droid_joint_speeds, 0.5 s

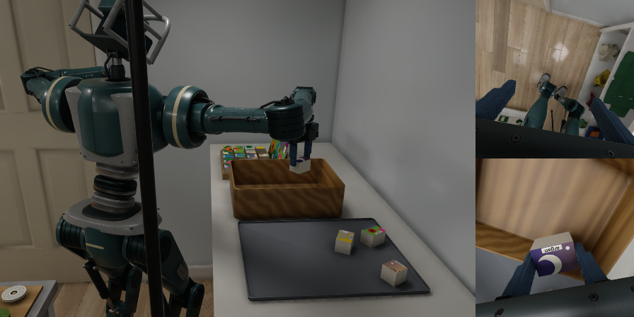R joints 69 113 -67 118 -81 89 -52, 255 -508 176, 0 -1 -100, 86 -52 1, 55. L joints 101 65 -91 121 -81 95 -99, 379 263 191, 0 0 -100, 42 -91 0, 110. Torso joints 404. Base. Camera -935 -716 630, 88 31 -35, 34 -94 1

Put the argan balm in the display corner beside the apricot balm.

[0.04, -0.53, 0.12, -0.07, -0.13, 0.19, -0.98, 0.52, 0.00, 0.00, 0.00, 0.00, 0.00, 0.00, 0.00, 0.00, 0.000, 0.000, 0.000, 0.000]
